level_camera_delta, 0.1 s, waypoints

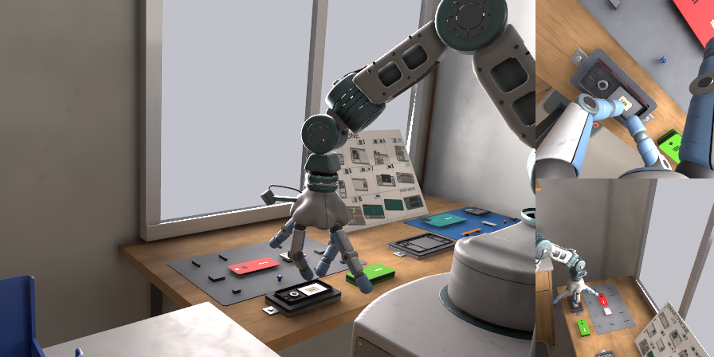R 108 349 833, 0 100 0, 79 0 61, 12, tips 0 -15 157, 124 0 138, 0 16 157, -124 0 138. Camera 1162, 1 21 98, 100 -5 0

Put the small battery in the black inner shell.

R498498512500487500511t500494500i500500501m500506500r500500500
